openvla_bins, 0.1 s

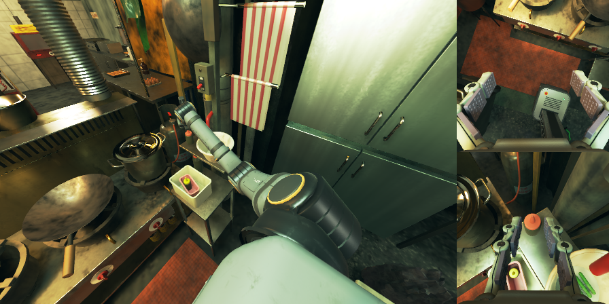R -215 -142 794, -24 3 97, 94 -22 24, 34. L -505 295 90, -42 57 70, 32 -63 71, 106. Camera 823, 0 -73 -68

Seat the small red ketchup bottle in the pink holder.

127 129 135 128 128 128 82 128 128 128 128 128 128 255
